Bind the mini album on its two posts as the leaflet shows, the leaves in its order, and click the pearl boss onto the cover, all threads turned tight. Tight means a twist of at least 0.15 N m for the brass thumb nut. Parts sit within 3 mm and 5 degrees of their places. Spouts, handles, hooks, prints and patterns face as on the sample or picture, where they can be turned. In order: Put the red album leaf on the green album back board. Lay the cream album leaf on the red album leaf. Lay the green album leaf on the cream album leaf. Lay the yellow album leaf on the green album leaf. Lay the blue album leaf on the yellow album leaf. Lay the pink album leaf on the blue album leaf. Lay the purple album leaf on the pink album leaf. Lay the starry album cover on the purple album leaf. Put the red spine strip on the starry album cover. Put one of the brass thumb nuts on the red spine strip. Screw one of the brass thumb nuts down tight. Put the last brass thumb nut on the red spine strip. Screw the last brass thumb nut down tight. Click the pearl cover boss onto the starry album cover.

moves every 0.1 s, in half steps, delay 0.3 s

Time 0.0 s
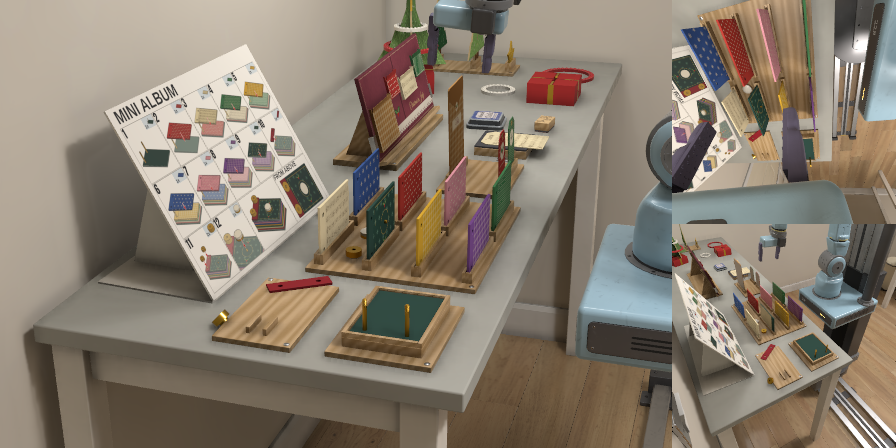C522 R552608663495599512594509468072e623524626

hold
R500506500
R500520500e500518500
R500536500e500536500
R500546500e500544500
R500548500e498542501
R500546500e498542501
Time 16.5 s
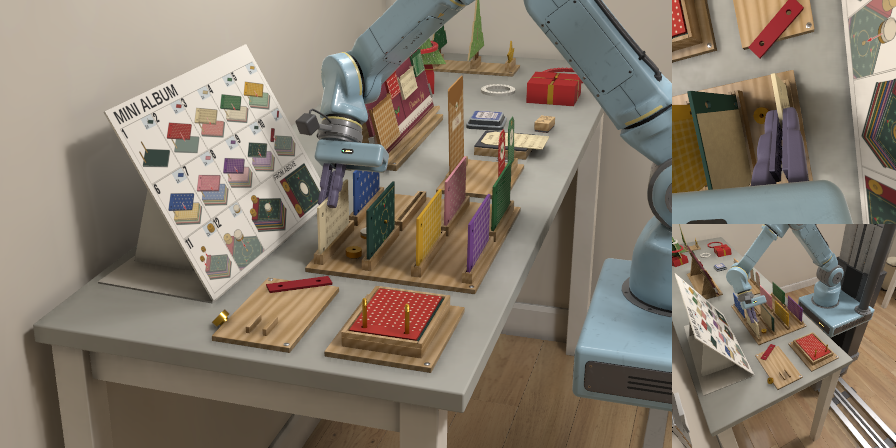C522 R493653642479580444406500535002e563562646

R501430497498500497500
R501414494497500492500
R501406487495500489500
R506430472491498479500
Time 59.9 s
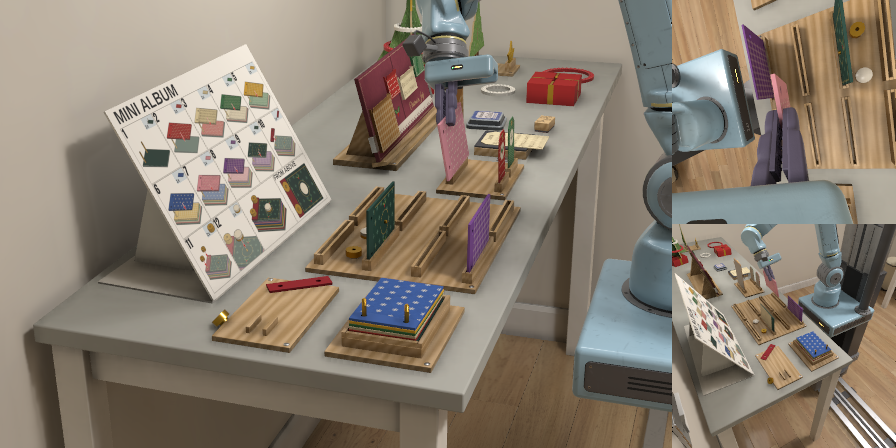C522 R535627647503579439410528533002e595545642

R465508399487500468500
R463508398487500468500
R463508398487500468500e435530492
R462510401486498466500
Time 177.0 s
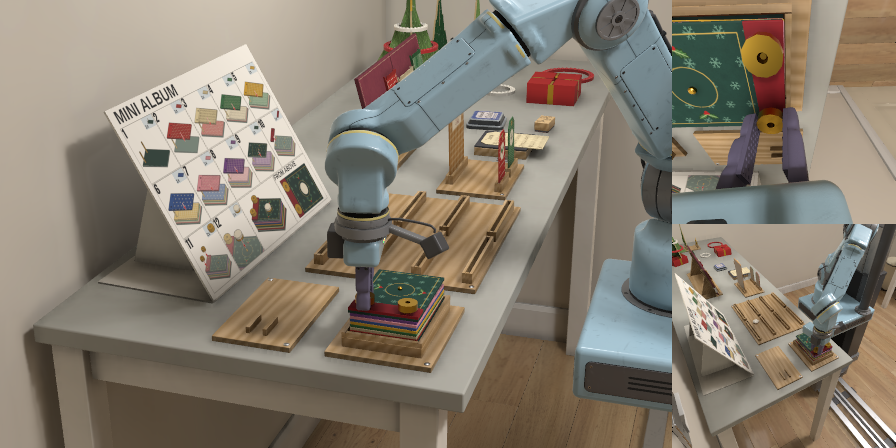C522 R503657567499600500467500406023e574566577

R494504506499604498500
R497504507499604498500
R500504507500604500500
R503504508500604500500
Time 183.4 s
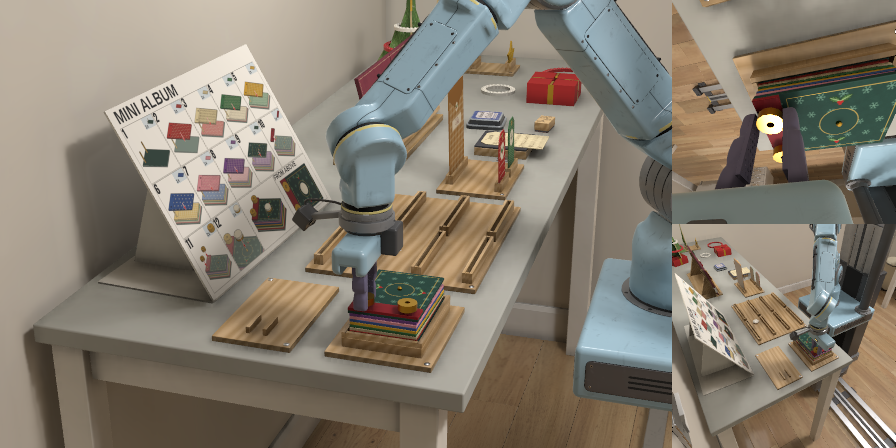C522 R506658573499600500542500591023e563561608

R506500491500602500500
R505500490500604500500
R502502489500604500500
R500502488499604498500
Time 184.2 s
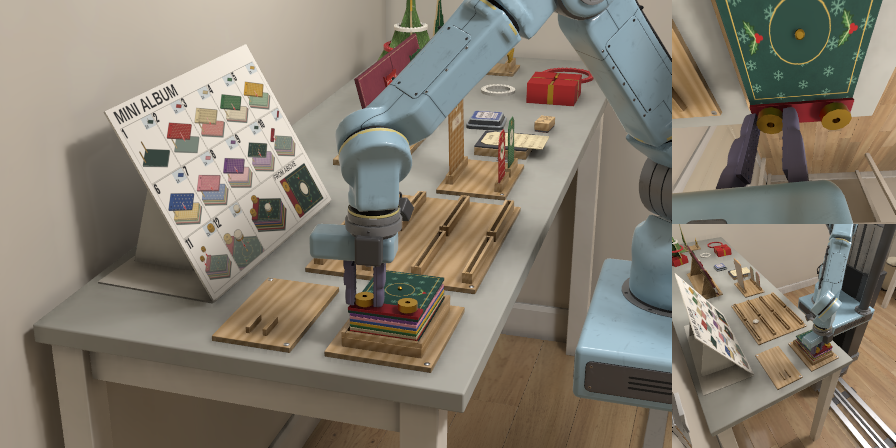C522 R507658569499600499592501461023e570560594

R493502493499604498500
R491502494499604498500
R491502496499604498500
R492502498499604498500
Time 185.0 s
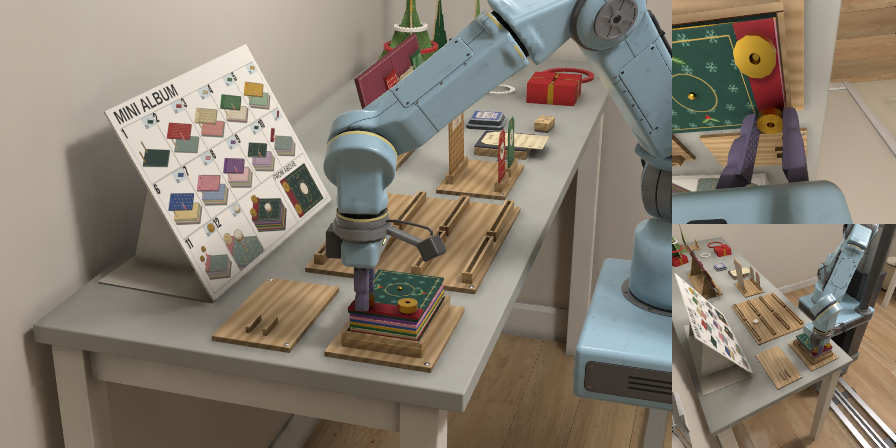C522 R503658568499600500450500414023e574566577

R496502505500602500500
R497504507500604500500e511528457
R500504507499604498500
R502504506499604498500
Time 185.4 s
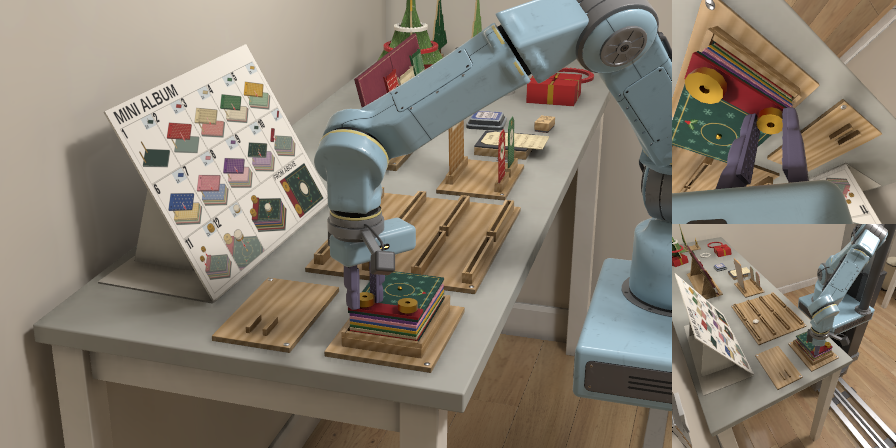C522 R502658570499600500403499475023e576571570

R503504508499602498500
R504504507499602498500e511538457
R506504506499606498500
R508504505500606500500
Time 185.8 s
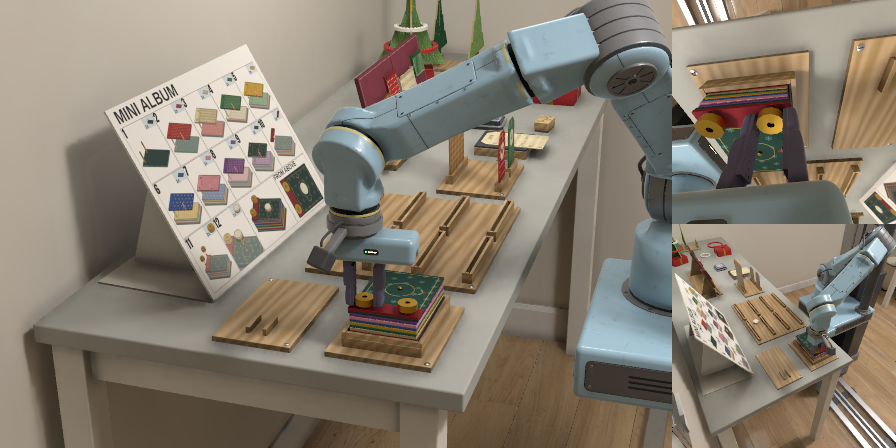C522 R502658572499600500414500551023e578577561

R509504504500606500500
R510504501499604498500
R513506499499602498500
R512504497501584497500
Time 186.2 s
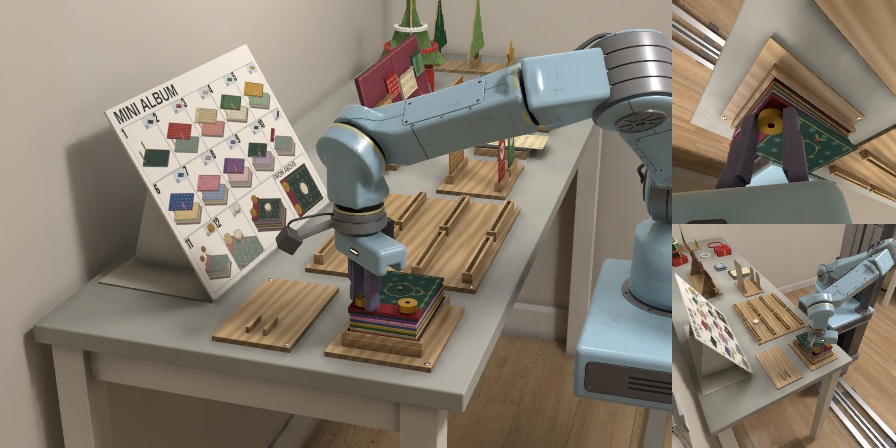C522 R503658573499600500476500597024e581586552

R509504496499560498500
R504504495499532498500
hold
hold
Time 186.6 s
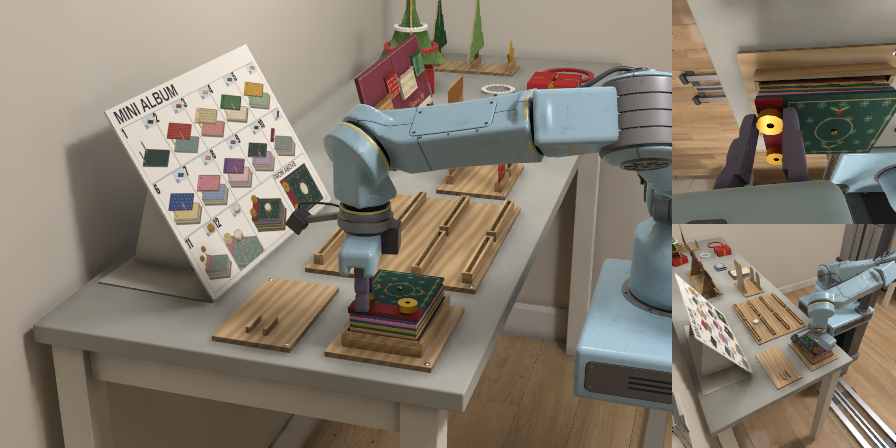C522 R505658573499600500527500596024e582594546

R502504496500516500500
R502504496500530500500
R502504496499522498500
hold
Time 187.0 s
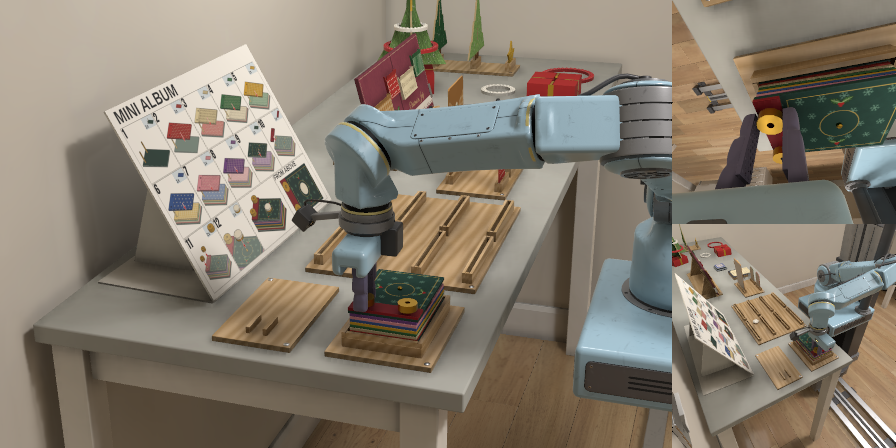C522 R506658573499600500536500593024e583596545

hold
R501504497500514500500
R502504496499528498500
R502504496499522498500
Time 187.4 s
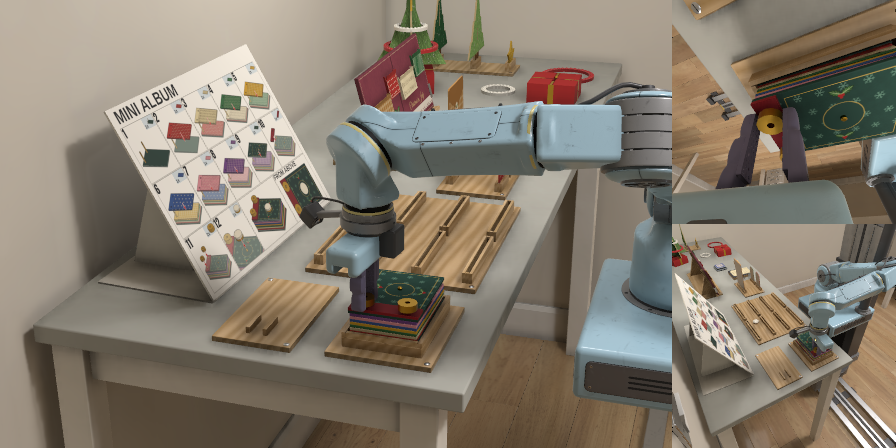C522 R506658573499600500546500589023e583597544

hold
hold
R501504497498500501515
hold
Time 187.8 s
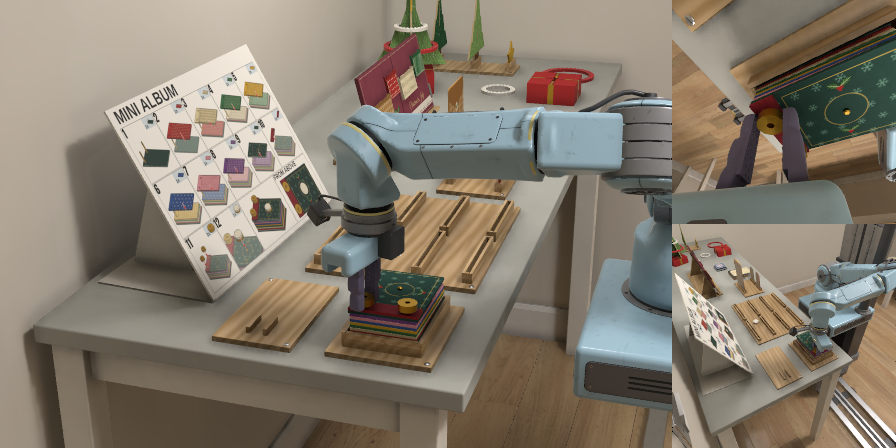C522 R506658573499600500557500582023e583599543

hold
R499504498499500498500
R499502498
R500490500
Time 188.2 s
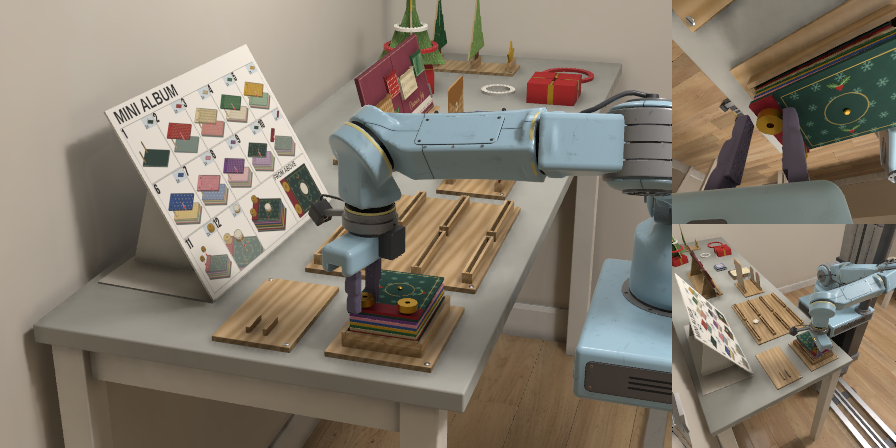C522 R506658573499600500557501582039e583599543

R501476509501498502500
R503470541505496508500e507486503
R504474573509492513500
R503482593511490517500
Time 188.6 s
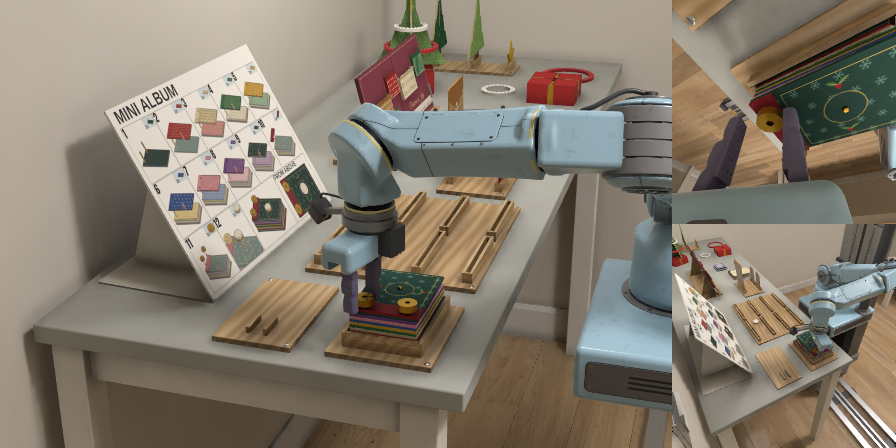C522 R507654574497600501557501582038e584597543

R503488600511492517500
R502494603511492517500
R503496605511492517500
R505500604510492515500
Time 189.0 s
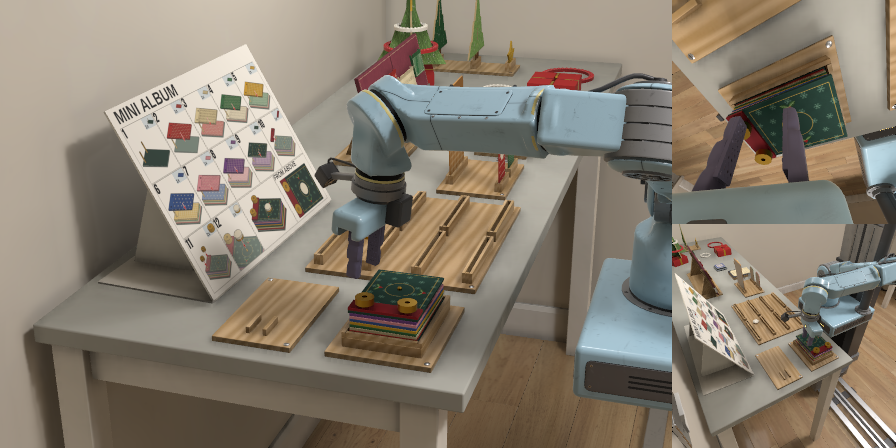C522 R507651595485599508551501586038e584594545

R504502602510492515500
R505504601510494515500
R506508603508494516500
R506512603508492516500
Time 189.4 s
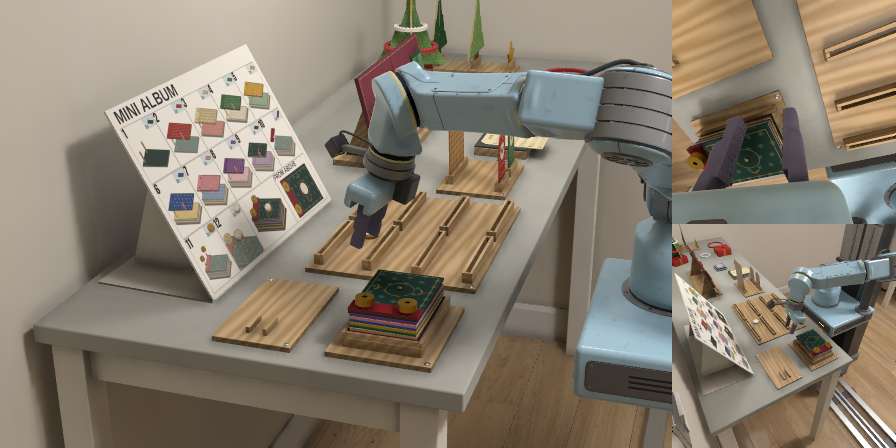C522 R508651615474596513546500589038e578591550

R505514601510492515500
R505516601508492516500
R504518599507492519500
R504522592507492519500e443496563
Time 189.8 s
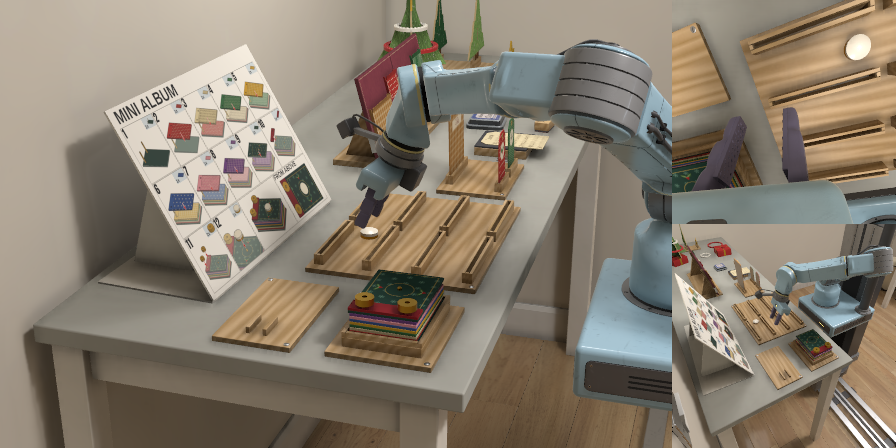C522 R510653637462591518542500591038e569587559

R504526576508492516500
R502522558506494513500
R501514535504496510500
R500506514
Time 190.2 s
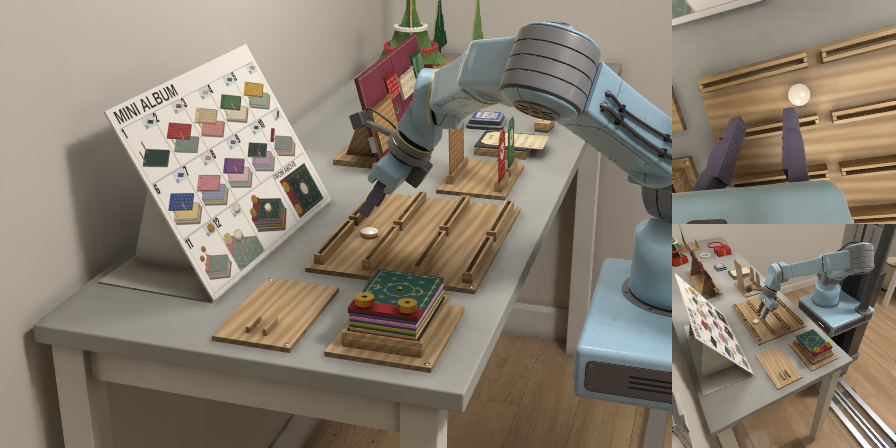C522 R511658657450584520536500593038e557585573

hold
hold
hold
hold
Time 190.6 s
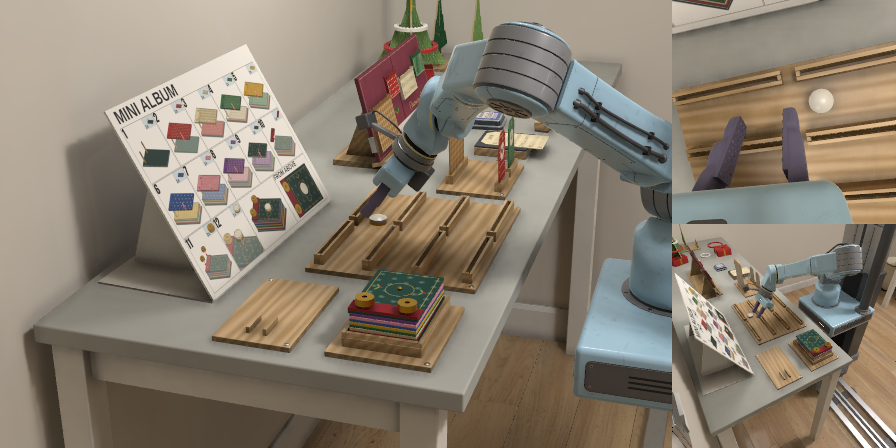C522 R512660662446582520535499594038e553586578

R503494508
R506490520
R510488538
R515490552
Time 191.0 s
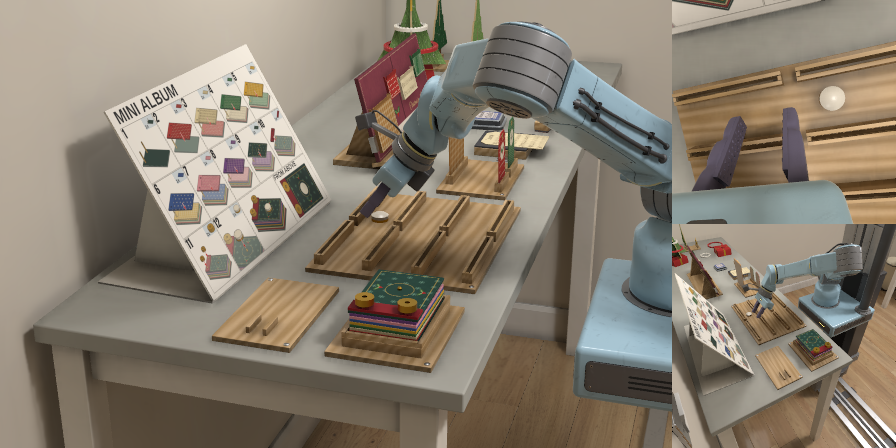C522 R512659663446582520535499594038e553585578

R515496557
R515504552
R511508540
R507508526
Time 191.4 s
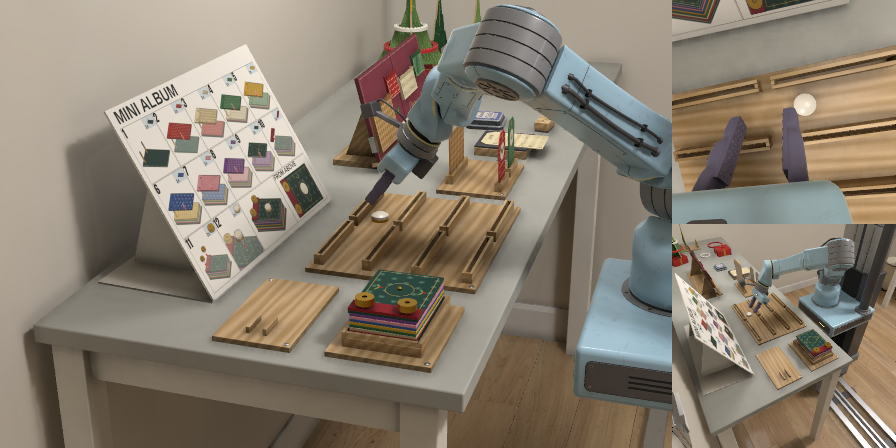C522 R515658674446582520535499594038e550582588

hold
R501502502
hold
hold
